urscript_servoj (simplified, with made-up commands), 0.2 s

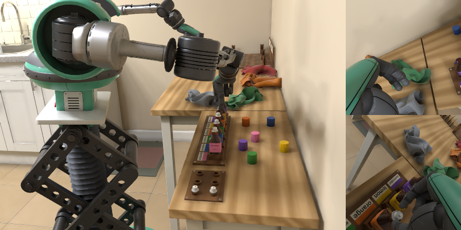R joints 86 23 -96 89 101 -46 -32, 452 82 114, -1 1 -100, 1 100 1, 12, tips 15 28 124, 15 66 125, 7 44 71, -10 41 65, -21 39 59. L joints 77 100 -68 135 72 -61 42, 406 330 251, -1 -1 -100, -100 0 1, 43, tips 15 -18 125, 24 -76 126, 7 -76 125, -10 -40 66, -21 -39 60. Torso joints 263. Camera 199 -1050 524, 7 93 -35, 99 -10 -7
right: servoj([1.5045, 0.4022, -1.6821, 1.5461, 1.7629, -0.8092, -0.5581])
right: rq_move(224)
right: set_thumb([0.015, 0.028, 0.124])
right: set_index([0.015, 0.066, 0.125])
right: set_middle([0.007, 0.044, 0.071])
right: set_ring([-0.010, 0.041, 0.065])
right: set_little([-0.021, 0.039, 0.059])
left: servoj([1.3503, 1.7527, -1.1809, 2.3614, 1.2615, -1.0663, 0.7284])
left: rq_move(140)
left: set_thumb([0.015, -0.018, 0.125])
left: set_index([0.024, -0.076, 0.126])
left: set_middle([0.007, -0.076, 0.125])
left: set_ring([-0.010, -0.040, 0.066])
left: set_little([-0.021, -0.039, 0.060])
set_torso([0.263])

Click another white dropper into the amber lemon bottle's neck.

right: servoj([1.5111, 0.4028, -1.6840, 1.5485, 1.7678, -0.8098, -0.5565])
right: rq_move(225)
right: set_index([0.015, 0.065, 0.126])
right: set_middle([0.006, 0.044, 0.073])
right: set_ring([-0.010, 0.040, 0.066])
left: set_index([0.024, -0.077, 0.126])
left: set_middle([0.007, -0.077, 0.125])
left: set_little([-0.021, -0.039, 0.059])
